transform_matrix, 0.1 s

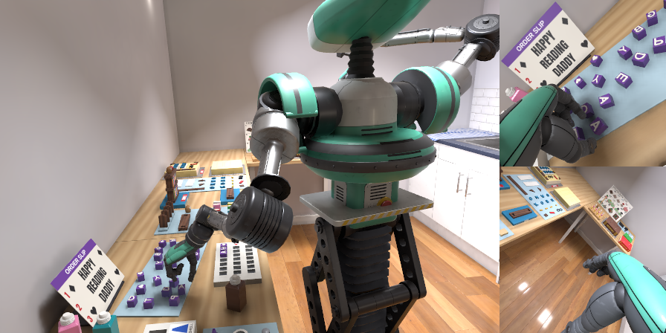R 413 -240 526, 0 0 -100, 100 0 0, 96, tips 15 -12 123, 21 106 124, 4 106 125, -13 107 122, -28 104 102. L 156 479 64, 0 -1 -100, -36 -93 1, 19, tips 15 -23 125, 15 -70 125, 6 -43 73, -10 -40 66, -22 -39 60. Base. Camera -696 509 606, 93 -28 -25, -30 -95 -5
right matrix: -0.001 1.000 -0.002 0.413 1.000 0.001 0.001 -0.240 0.001 -0.002 -1.000 0.526; gripper: 0.096; thumb: 0.015 -0.012 0.123; index: 0.021 0.106 0.124; middle: 0.004 0.106 0.125; ring: -0.013 0.107 0.122; little: -0.028 0.104 0.102
left matrix: 0.932 -0.364 0.002 0.156 -0.363 -0.932 -0.008 0.479 0.004 0.007 -1.000 0.064; gripper: 0.019; thumb: 0.015 -0.023 0.125; index: 0.015 -0.070 0.125; middle: 0.006 -0.043 0.073; ring: -0.010 -0.040 0.066; little: -0.022 -0.039 0.060
base: 0.000 0.000 0.000

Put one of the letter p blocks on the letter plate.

right matrix: -0.001 1.000 -0.002 0.413 1.000 0.001 0.000 -0.241 0.000 -0.002 -1.000 0.526
left matrix: 0.927 -0.375 -0.002 0.127 -0.375 -0.927 0.000 0.504 -0.002 0.001 -1.000 0.058; gripper: 0.018; thumb: 0.015 -0.023 0.124; index: 0.015 -0.071 0.125; ring: -0.010 -0.040 0.065; little: -0.021 -0.039 0.060
